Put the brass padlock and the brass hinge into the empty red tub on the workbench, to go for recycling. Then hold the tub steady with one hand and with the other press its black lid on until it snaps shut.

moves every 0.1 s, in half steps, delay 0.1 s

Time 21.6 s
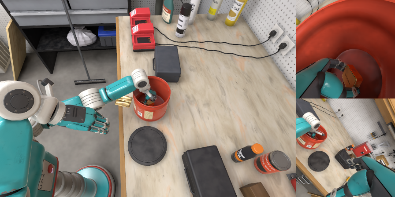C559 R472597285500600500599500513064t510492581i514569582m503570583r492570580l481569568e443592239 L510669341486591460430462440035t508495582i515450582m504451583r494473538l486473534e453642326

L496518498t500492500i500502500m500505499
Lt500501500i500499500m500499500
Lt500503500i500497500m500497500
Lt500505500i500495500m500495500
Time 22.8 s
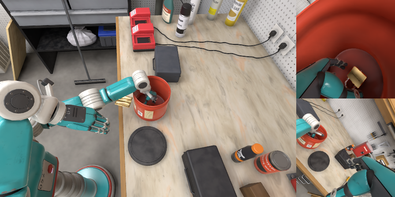C559 R472597285500600500599500513064t510492581i514569582m503570583r492570580l481569568e443592239 L510668341486591460430463440053t510501582i515438583m504438583r494474543l486474538e453641326

L477406483l500500501
L479406482
L479410482
L480418483
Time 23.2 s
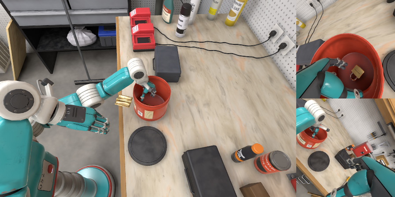C559 R472597285500600500599500513064t510492581i514569582m503570583r492570580l481569568e443592239 L507649339486591460430463440052t510500582i515438583m504438583r494474543l486474539e453633326

L484434485
L487454488
L491476492
hold
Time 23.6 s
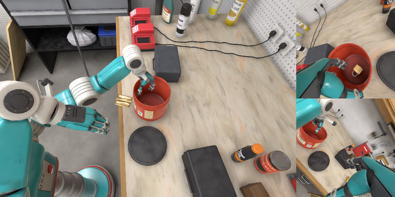C559 R472597285500600500599500513064t510492581i514569582m503570583r492570580l481569568e443592239 L505635336486591460430463440052t510500582i515438583m504438583r494474544l486474539e452621323

L493500495
hold
hold
hold
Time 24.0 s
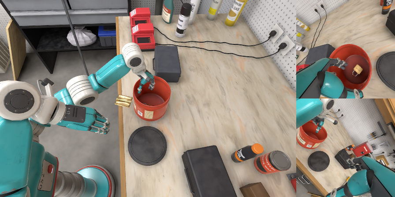C559 R472597285500600500599500514064t510492581i514569582m503570583r492570580l481569568e443592239 L505634337486591460430463440052t510500582i515438583m504438583r494474544l486474539e452618322

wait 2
Lt500502500i499498500m500508499
Lt500505499i497495499m499525488
Lt500506498i495494498m500530475
Lt500506498i496495498m501521471
Lm501509481
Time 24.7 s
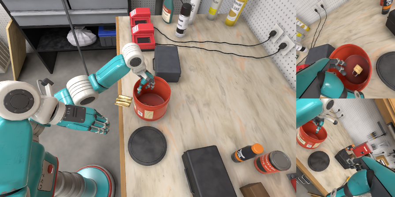C559 R472597285500600500599500513064t510492581i514569582m503570583r492570580l481569568e443592239 L505634337486591460430463440047t510504581i512434582m503462571r494474544l486474539e452618322

hold
Lm500501496
hold
L486498502502496499500t500496497i499504497
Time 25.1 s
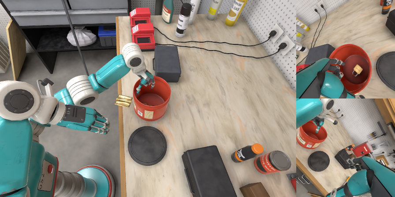C559 R472597285500600500599500513064t510492581i514569582m503570583r492570580l481569568e443592239 L505634337486591460430463440047t510508580i510431580m504471551r494474544l486474539e452618322

L470496511505490496500t501494500i500504501m500500499e493550541
L458494518506486495500t500488502i500511502m500500498r500500499l500500499e479548558
L446496526510480494500t500498498i500503496m500500499r499500500l501500500e453532573
L433498532513474491500t500495493i500507492e434526579
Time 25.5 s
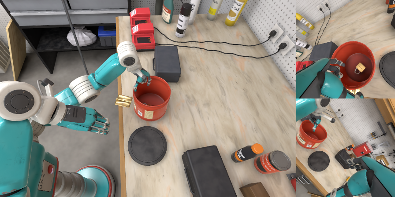C559 R472597285500600500599500513064t510492581i514569582m503570583r492570580l481569568e443592239 L500633339491592462433466434039t510502580i510436581m504471549r494474543l486474539e450626330

L430518532513470491500t500495492i500504492m500500501l500500501e426528573
L440536526515468490500t500493495i500507496e430530559
L453556520515466490500t500494498i500503499e429528546
L464572513515466490500t500494499i501507499m500500499l500500499e432526535
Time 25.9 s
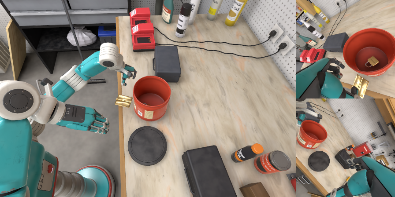C559 R472597285500600500599500514064t510492581i514569582m503570583r492570580l481569568e443592239 L488637347505596471447478418027t510495573i510445573m504471549r493474544l486474540e434632345

L470584511515466490500i500505500m500501500l501500500
L475588508515466487500i500505500
L477592507515468487500i500503501
L480592507515470490500t500499500i500503500
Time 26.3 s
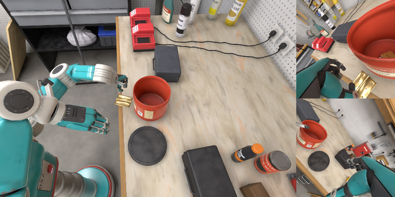C559 R472597285500600500599500513064t510492581i514569582m503570583r492570580l481569568e443592239 L482655351518597485468491406018t510489572i511451573m504472549r493474544l486474539e421638351

L483580505512476492500t501496500m500499500
L490564501506486495500i501504499
L496540498t501491498i502509497m500500498r500500498l500500498
L499516498t500498500i500502500m500500499r501500500l500500499
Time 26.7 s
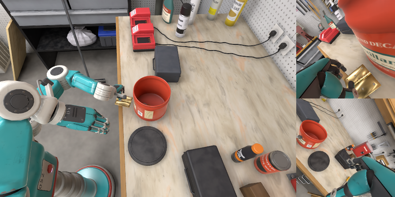C559 R472597285500600500599500513064t510492581i514569582m503570583r492570580l481569568e443592239 L479672352525597496484500401013t511486572i511454573m504471549r493474544l486474539e416642352

Lt500501500i499497501m500500501l500500501
Lt500503501m500500501r500500501l500500501
hold
L497498497
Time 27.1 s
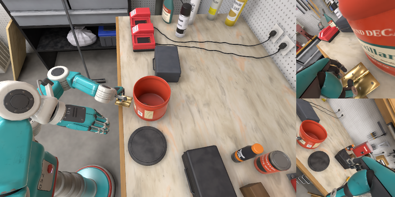C559 R472597285500600500599500513064t510492581i514569582m503570583r492570580l481569568e443592239 L479675352526597496485500401011t511484572i511455573m504471549r494474544l486474539e416643352

L497502497i500499500
L499518498
L500532500
L499530498
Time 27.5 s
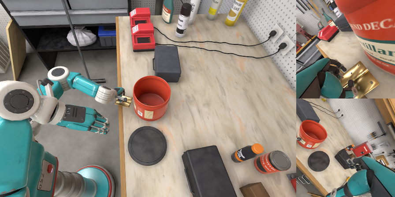C559 R472597285500600500599500513064t510492581i514569582m503570583r492570580l481569568e443592239 L479677352526597496485500401013t511485572i511454573m504471549r493474544l486474539e416643352

L499524498
L499518498
L497514497
L497506497
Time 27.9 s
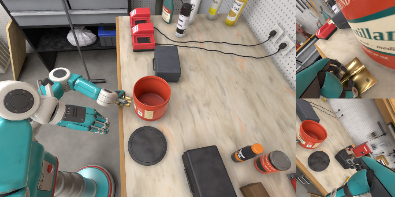C559 R472597285500600500599500514064t510492581i514569582m503570583r492570580l481569568e443592239 L479683353526597496485500401013t511485572i511453573m504471549r493474544l486474539e416645352

L497504497
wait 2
Lt500495501i500504501
hold
Li500504501
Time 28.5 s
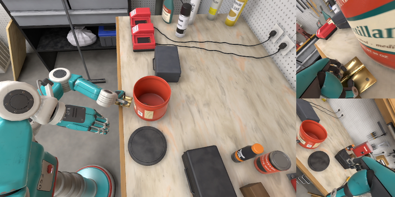C559 R472597285500600500599500513064t510492581i514569582m503570583r492570580l481569568e443592239 L479683353526597496485500401012t511484571i511454572m504471549r493474544l486474539e416645352

Li500504501
Li500504500
Li500504500
Lt499498501i500504501
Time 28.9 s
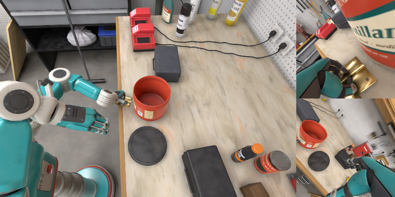C559 R472597285500600500599500513064t510492581i514569582m503570583r492570580l481569568e443592239 L479683353526597496485500401005t512480572i512460572m504471549r493474544l486474539e416645352

Lt499497501i500504501
Li500504501
Lt499497500i500504500
Lt499500500i500500501
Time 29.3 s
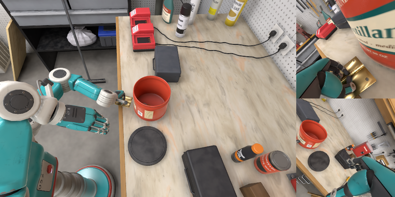C559 R472597285500600500599500513064t510492581i514569582m503570583r492570580l481569568e443592239 L479683353526597496485500401000t512477572i512464573m504471549r493474544l486474539e416645352

Lt500496498i501505497r500500499
Lt501491495i502509494m500500498r500500498l500500498
Lt501487493i502512492
L497500497m500500498r500500498l501500498
L497492497i502512492m500500498r500500498
L499484498m500500498l501500498
L497472497t501489494i502511492m500500498r500500498
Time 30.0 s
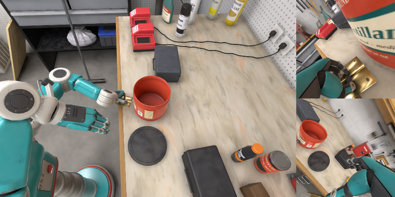C559 R472597285500600500599500513064t510492581i514569582m503570583r492570580l481569568e443592239 L479682353525597496485500401000t512477572i513465573m504471546r493474541l486474537e416645352

L497462497t500493497i501507495m500500498
L497458497t500494497i501506496m500500498r500500498l500500498
L497460497t500493496i501507495m500500498
L497474497t501491496i502508495r500499499
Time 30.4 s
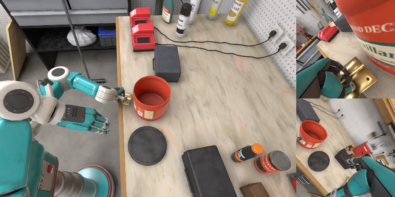C559 R472597285500600500599500514064t510492581i514569582m503570583r492570580l481569568e443592239 L479675353526597496485500401000t512477572i513465573m504471543r494474539l486474535e416643352

Lt501490495i500510493m500499499l500499500
Lt501491495i500508495m500499499l500499500
Lt502490495i502510494r500499499
Lt502488494i502511493
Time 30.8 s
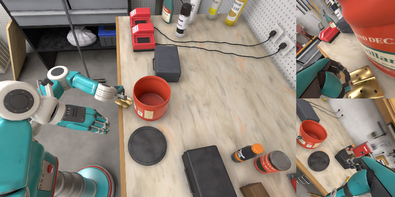C559 R472597285500600500599500513064t510492581i514569582m503570583r492570580l481569568e443592239 L479673353526597496485500401000t511474571i513468571m504470542r494473538l486473534e416642352

Ll500499499
L499500498t502487493i502511492r500499499
Lt502487492i502511491
L499500498t502488493i502511492m500500499
Lt501494497i501505496m500500498r499499499l500500499
Lt500498499i500502499m500500499l499500500
L499500496501506504500t500500499i500499499m500500501r500500501l500500501
